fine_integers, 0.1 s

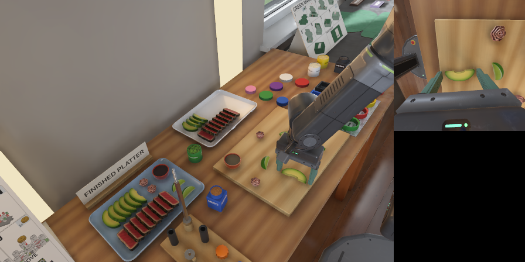R 408 115 37, -1 0 -100, 100 2 -1, 83. Base. Camera 245 641 693, 53 -52 -67, -77 -63 -12
40797,11510,3661,-22002,-22401,104,8282,0,0,0

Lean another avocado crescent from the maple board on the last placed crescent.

40749,11508,3100,-22007,-22403,66,7982,-11,-1,-1
